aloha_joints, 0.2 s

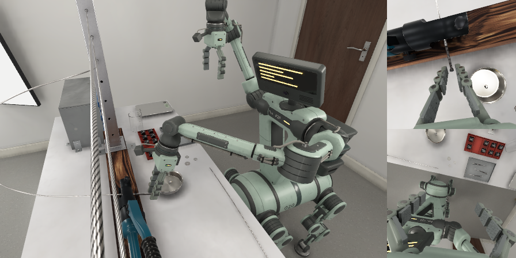R joints 163 29 -119 86 -30 109 -129, 385 -132 1131, 0 0 -100, 0 -100 0, 116. L joints 109 26 -99 74 -88 81 -132, 709 117 850, 33 -1 -94, -1 -100 0, 20. Torso joints 191. Camera 790 662 1410, -32 -79 -52, -93 38 0
[1.898, 0.461, -1.722, 1.296, -1.534, 1.414, -2.313, 0.18, 2.853, 0.507, -2.073, 1.499, -0.527, 1.905, -2.258, 1.00, 0.191]

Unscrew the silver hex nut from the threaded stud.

[1.939, 0.283, -1.834, 1.211, -1.628, 1.566, -2.213, 0.18, 2.852, 0.509, -2.074, 1.499, -0.527, 1.905, -2.259, 1.00, 0.191]
